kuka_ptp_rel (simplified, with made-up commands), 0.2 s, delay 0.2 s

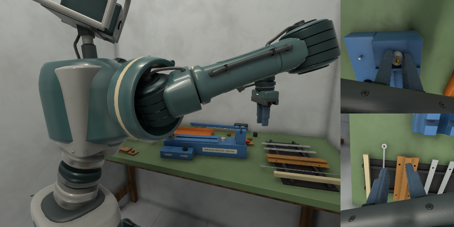R joints 117 51 -119 86 -73 84 -100, 508 -330 187, 0 -1 -100, 77 64 -1, 28. L joints 111 20 -122 106 -76 62 -4, 413 65 86, 0 0 -100, 99 17 0, 17. Torso joints 360. Base. Camera -208 -492 391, 73 65 -23, 65 -76 -6

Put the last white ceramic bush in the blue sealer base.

L: GRIP(0.0)
